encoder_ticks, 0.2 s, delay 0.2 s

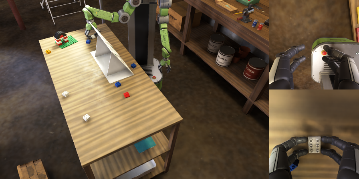R joints 77 -49 73 91 116 153 -80, 141 -457 797, 0 0 -100, -48 88 0, 33, tips 18 -24 130, 18 26 130, -18 25 130, -18 -25 130. L joints 3 -21 2 79 160 72 -113, 249 206 442, 0 0 -100, 0 -100 0, 49, tips 18 33 146, 18 -33 146, -18 -33 146, -18 33 146. Torso joints 615. Base. Camera 1816 -148 1865, -68 2 -73, 5 100 -2
2923,1487,2884,3080,3364,3790,1139,33,18,-24,130,18,26,130,-18,25,130,-18,-25,130,2081,1808,2076,2952,3870,2863,765,49,18,33,146,18,-33,146,-18,-33,146,-18,33,146,615,0,0,2048

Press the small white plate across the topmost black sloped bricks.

2922,1488,2882,3080,3364,3789,1140,26,18,-22,131,18,21,130,-18,20,130,-18,-22,130,2081,1808,2076,2952,3870,2863,765,50,18,33,146,18,-33,146,-18,-33,146,-18,33,146,615,0,0,2048
